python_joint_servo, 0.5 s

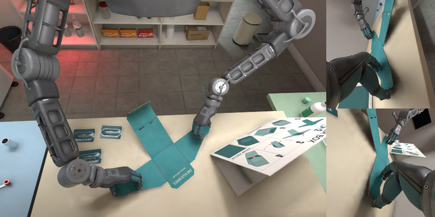R joints 39 28 -57 59 103 -53 -124, 577 -126 26, 43 24 -87, -40 92 6, 70, tips 14 0 124, 21 84 125, 4 84 125, -12 85 122. L joints 20 64 -80 117 -23 -35 44, 367 214 23, 40 22 -89, -58 81 -6, 69, tips 15 1 124, 21 -82 126, 4 -83 125, -12 -80 121. Torso joints 528. Camera 660 -44 745, -51 10 -86, 9 99 7
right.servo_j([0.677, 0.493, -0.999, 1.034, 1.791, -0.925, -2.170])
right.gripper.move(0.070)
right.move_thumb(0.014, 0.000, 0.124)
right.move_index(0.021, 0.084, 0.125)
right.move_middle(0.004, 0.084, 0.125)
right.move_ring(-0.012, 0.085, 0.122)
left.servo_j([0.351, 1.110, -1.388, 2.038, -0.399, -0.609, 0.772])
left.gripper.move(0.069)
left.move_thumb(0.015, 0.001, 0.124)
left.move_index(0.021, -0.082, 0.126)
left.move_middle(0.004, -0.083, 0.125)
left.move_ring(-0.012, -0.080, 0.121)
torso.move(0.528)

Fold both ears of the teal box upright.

right.servo_j([0.737, 0.549, -1.182, 1.274, 1.417, -0.775, -1.709])
right.gripper.move(0.049)
right.move_thumb(0.017, 0.021, 0.124)
left.servo_j([0.520, 0.967, -1.460, 2.051, -0.013, -0.969, 0.515])
left.gripper.move(0.062)
left.move_thumb(0.016, -0.007, 0.124)
left.move_index(0.021, -0.084, 0.125)
left.move_middle(0.004, -0.085, 0.125)
left.move_ring(-0.012, -0.085, 0.121)
